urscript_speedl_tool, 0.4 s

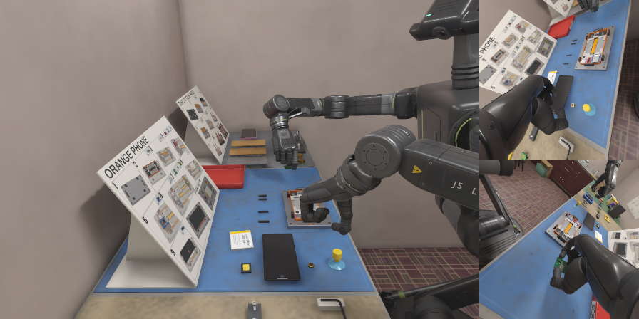R 154 420 958, 6 100 -2, 11 -2 -99, 12, tips 17 28 107, 18 65 108, 6 44 63, -10 41 57, -22 42 51. L 154 363 520, 0 100 0, 67 0 -74, 14, tips 17 -26 106, 17 -67 107, 6 -44 74, -10 -40 66, -22 -39 60. Base. Camera 470, -2 37 93, 100 5 0

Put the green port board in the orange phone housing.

speedl(in_tool([0.043, 0.207, 0.009, -0.18, 0.34, 0.25]), a=5) # right
rq_move(255) # right
set_thumb([0.000, 0.000, 0.000]) # right
set_index([0.000, -0.003, -0.001]) # right
set_middle([0.000, 0.000, 0.000]) # right
set_ring([0.001, 0.004, -0.002]) # right
set_little([0.000, 0.000, 0.000]) # right
speedl(in_tool([-0.001, 0.000, 0.000, 0.00, 0.00, 0.00]), a=5) # left
rq_move(216) # left
set_thumb([0.000, 0.000, 0.000]) # left
set_index([0.000, 0.000, 0.000]) # left
set_middle([0.000, 0.000, 0.000]) # left
set_ring([0.000, 0.000, 0.000]) # left
set_little([0.000, 0.000, 0.000]) # left
set_base([0.000, 0.000, 0.000])
